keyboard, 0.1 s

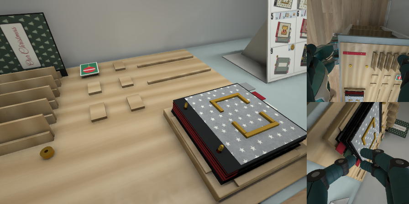R 265 154 141, -78 50 36, -53 -84 2, 5, tips 0 -11 144, 12 12 146, -12 11 146. L -385 -111 -44, -1 100 1, -38 -1 93, 126, tips 0 75 145, 12 -74 147, -12 -74 147. Base. Head -22 42. Camera 244, 0 67 74, 100 0 0

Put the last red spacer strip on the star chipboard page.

R> r10 w13 thumb 0 -1 1 index 0 1 1
